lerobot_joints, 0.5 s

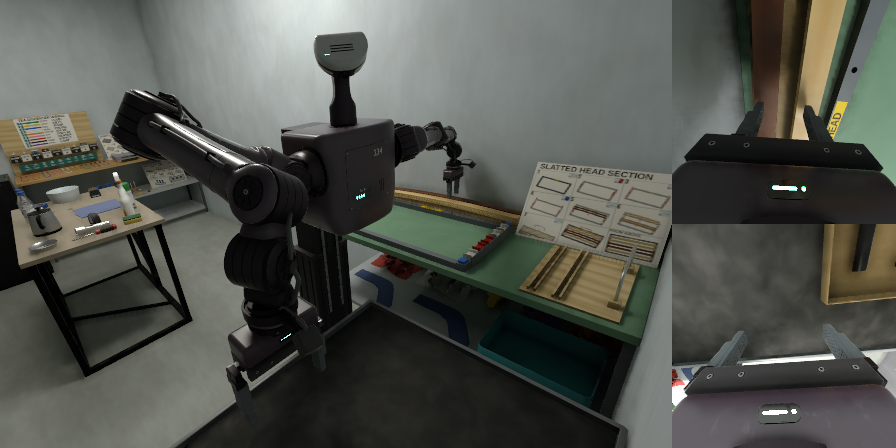R joints -4 124 -7 107 -69 29 111, 386 -475 1043, 0 0 -100, 0 -100 0, 110. L joints 111 100 102 16 77 29 -29, -51 799 880, 3 -1 -100, 2 -100 1, 57. Torso joints 733. Base. Camera 708 -632 1441, -69 60 -40, 68 72 -9
{"right_j1.pos": -3.6, "right_j2.pos": 123.5, "right_j3.pos": -6.7, "right_j4.pos": 106.6, "right_j5.pos": -69.2, "right_j6.pos": 29.0, "right_j7.pos": 111.0, "right_grip.pos": 100, "left_j1.pos": 111.0, "left_j2.pos": 100.4, "left_j3.pos": 102.3, "left_j4.pos": 15.7, "left_j5.pos": 77.3, "left_j6.pos": 28.9, "left_j7.pos": -28.9, "left_grip.pos": 52, "t1.pos": 733.2, "forward.pos": 0.0, "left.pos": 0.0, "turn_left.pos": 0.0}

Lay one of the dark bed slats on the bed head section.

{"right_j1.pos": -3.8, "right_j2.pos": 123.6, "right_j3.pos": -6.6, "right_j4.pos": 106.6, "right_j5.pos": -69.2, "right_j6.pos": 29.0, "right_j7.pos": 111.1, "right_grip.pos": 100, "left_j1.pos": 107.8, "left_j2.pos": 110.1, "left_j3.pos": 141.7, "left_j4.pos": 10.4, "left_j5.pos": 54.1, "left_j6.pos": 62.7, "left_j7.pos": -55.1, "left_grip.pos": 52, "t1.pos": 733.1, "forward.pos": -0.1, "left.pos": 0.0, "turn_left.pos": 0.0}
